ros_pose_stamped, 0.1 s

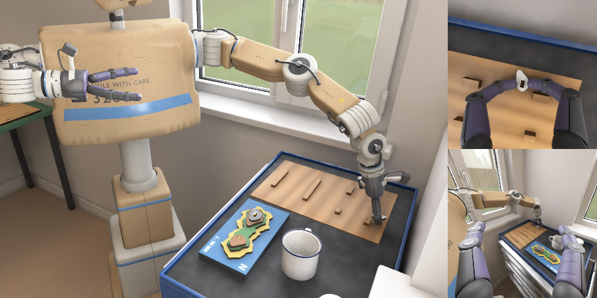R 280 -6 394, 12 99 -7, 99 -12 -8, 126, tips 0 -74 146, 0 74 147. L 510 580 7, 19 23 -95, 77 -64 0, 15, tips 0 16 130, 0 -16 131. Base. Camera 1065 -91 649, -82 31 -49, 36 93 0
right_pose: {position: {x: 0.2796, y: -0.0060, z: 0.3936}, orientation: {x: -0.567, y: -0.463, z: -0.490, w: 0.473}}
right_gripper: {position: 0.1261}
right_thumb: {thumb_x: 0.0000, thumb_y: -0.0744, thumb_z: 0.1461}
right_index: {index_x: 0.0000, index_y: 0.0736, index_z: 0.1467}
left_pose: {position: {x: 0.5104, y: 0.5797, z: 0.0070}, orientation: {x: -0.896, y: -0.418, z: -0.136, w: 0.064}}
left_gripper: {position: 0.0154}
left_thumb: {thumb_x: 0.0000, thumb_y: 0.0161, thumb_z: 0.1303}
left_index: {index_x: 0.0000, index_y: -0.0158, index_z: 0.1310}
base: {forward: 0.0000, left: 0.0000, turn_left: 0.000}

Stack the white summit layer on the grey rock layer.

right_pose: {position: {x: 0.2798, y: -0.0057, z: 0.3935}, orientation: {x: -0.567, y: -0.463, z: -0.490, w: 0.473}}
left_pose: {position: {x: 0.5104, y: 0.5800, z: 0.0076}, orientation: {x: -0.896, y: -0.418, z: -0.136, w: 0.064}}
left_gripper: {position: 0.0004}
left_thumb: {thumb_x: 0.0000, thumb_y: 0.0087, thumb_z: 0.1255}
left_index: {index_x: 0.0000, index_y: -0.0032, index_z: 0.1239}
base: {forward: 0.0001, left: 0.0001, turn_left: 0.000}
